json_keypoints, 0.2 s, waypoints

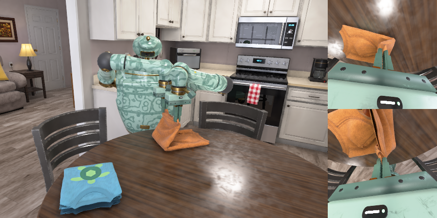R 364 121 1066, 0 0 -100, 43 -91 0, 3. L 498 183 1069, 0 0 -100, 43 -90 0, 4. Base. Camera 1455 141 1419, -95 -2 -30, -3 100 4
{"right": {"points": [364.4, 121.2, 1186.4, 359.2, 132.0, 1066.4, 369.2, 110.9, 1066.4]}, "left": {"points": [499.0, 182.7, 1188.8, 503.6, 172.1, 1068.7, 493.3, 193.9, 1068.8]}, "base": [0.0, 0.0, 0.000]}

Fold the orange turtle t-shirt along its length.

{"right": {"points": [367.7, 110.7, 1186.9, 362.5, 121.8, 1067.0, 372.2, 99.9, 1066.9]}, "left": {"points": [503.8, 168.3, 1189.2, 508.1, 157.0, 1069.2, 498.2, 180.2, 1069.3]}, "base": [0.0, 0.0, 0.024]}
